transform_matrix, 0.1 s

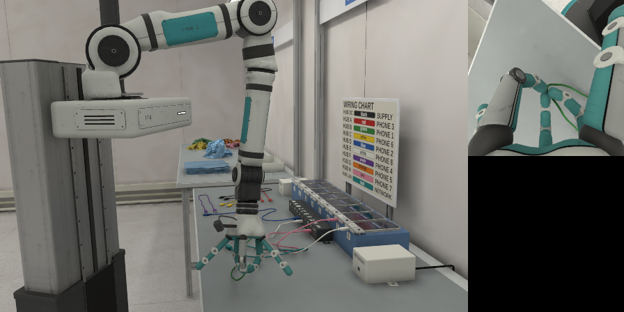R 339 95 908, 2 -32 -95, -8 94 -32, 6, tips 0 -11 132, 113 -37 129, 7 9 133, -7 8 133, -113 -37 129. Base. Camera 586 -832 1366, -27 95 -16, 96 27 -3
matrix: -0.996 -0.085 0.025 0.339 -0.088 0.943 -0.320 0.095 0.004 -0.321 -0.947 0.908; gripper: 0.006; thumb: 0.000 -0.011 0.132; index: 0.113 -0.037 0.129; middle: 0.007 0.009 0.133; ring: -0.007 0.008 0.133; little: -0.113 -0.037 0.129
base: 0.000 0.000 0.000

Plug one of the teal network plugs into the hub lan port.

matrix: -0.994 -0.099 0.035 0.344 -0.106 0.940 -0.324 0.080 -0.001 -0.326 -0.945 0.888; gripper: 0.000; index: 0.113 -0.036 0.129; middle: -0.001 0.008 0.128; ring: 0.001 0.008 0.129
